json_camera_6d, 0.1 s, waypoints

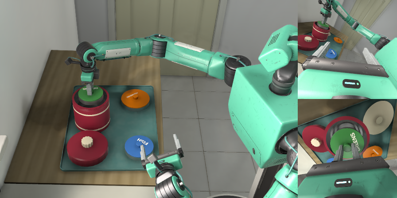R -267 -40 1678, -3 75 66, 6 -66 75, 27. L 36 156 1277, -13 -59 80, 94 -33 -9, 110. Base. Camera 2169, 4 -75 -66
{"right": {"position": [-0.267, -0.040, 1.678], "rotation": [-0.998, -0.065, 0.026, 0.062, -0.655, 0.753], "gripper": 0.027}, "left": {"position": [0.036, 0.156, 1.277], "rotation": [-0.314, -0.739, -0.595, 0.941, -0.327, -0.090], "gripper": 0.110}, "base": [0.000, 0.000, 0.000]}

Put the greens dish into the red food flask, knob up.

{"right": {"position": [-0.268, -0.017, 1.700], "rotation": [-0.998, -0.061, 0.012, 0.049, -0.656, 0.753], "gripper": 0.000}, "left": {"position": [0.036, 0.156, 1.276], "rotation": [-0.313, -0.739, -0.596, 0.941, -0.327, -0.090], "gripper": 0.110}, "base": [0.000, 0.000, 0.000]}
